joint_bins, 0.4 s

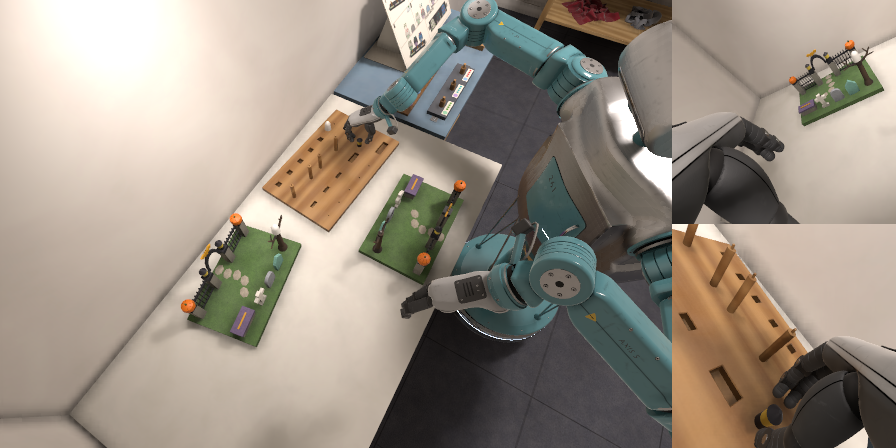R joints 111 58 -116 99 53 -58 79, 603 -359 49, 0 0 -100, 93 -37 0, 34, tips 15 23 125, 21 71 126, 4 71 125. L joints 136 55 -95 106 86 -83 51, 548 257 323, 0 0 -100, -100 0 0, 96, tips 15 12 123, 21 -106 124, 4 -106 125. Torso joints 205. Base. Camera 729 392 941, -2 -45 -89, -100 9 -2

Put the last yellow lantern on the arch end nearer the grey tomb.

124 127 128 126 124 131 131 46 128 134 128 128 121 128 128 121 128 128 128 128 128 128 128 128 255 128 128 128 128 128 128 128 128 128 128 128 128 128
